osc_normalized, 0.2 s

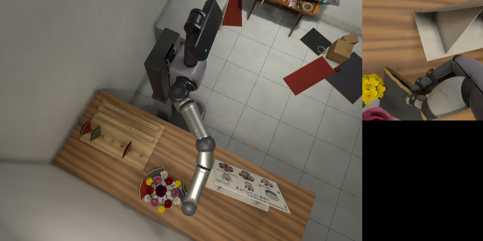R 316 -579 216, -48 -15 -86, 67 57 -47, 4, tips 15 28 104, 18 45 106, 4 43 104, -10 41 100. Base. Camera 231 -489 1427, -9 21 -97, 90 44 1

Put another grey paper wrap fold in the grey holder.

[-0.002, 0.000, -0.002, 0.000, 0.000, 0.000, 1.00, 0.000, 0.000, 0.000, 0.000, 0.000, 0.000, 0.000, 0.000, 0.000, 0.000, 0.000, 0.000, 0.000, 0.000, 0.000]
